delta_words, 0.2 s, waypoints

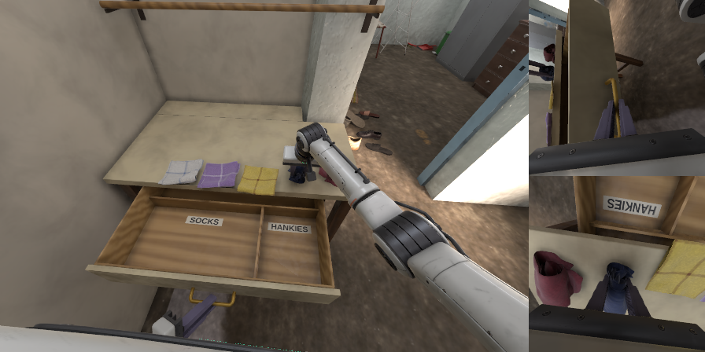R 128 557 505, 3 93 37, -100 0 9, 34. L -160 697 107, 48 55 68, -5 79 -61, 11. Base. Head 6 49. Camera 1354, 0 75 66, 100 0 0

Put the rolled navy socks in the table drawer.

R near 1 tipaway 0 close 1 L left 5 up 1 near 9 tipaway 0 close 11 B500500500
